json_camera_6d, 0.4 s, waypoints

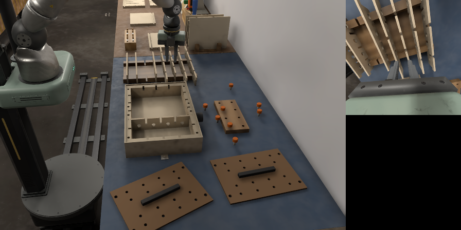R -7 -244 1303, -2 80 60, 100 6 -5, 24. Base. Camera 1458, 1 -80 -60
{"arm": {"position": [-0.007, -0.244, 1.303], "rotation": [0.077, -0.601, 0.795, 0.997, 0.060, -0.051], "gripper": 0.024}, "base": [0.000, 0.000, 0.000]}

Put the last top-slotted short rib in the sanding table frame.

{"arm": {"position": [0.001, -0.266, 1.349], "rotation": [-0.113, -0.599, 0.793, 0.994, -0.060, 0.097], "gripper": 0.024}, "base": [0.000, 0.001, 0.000]}
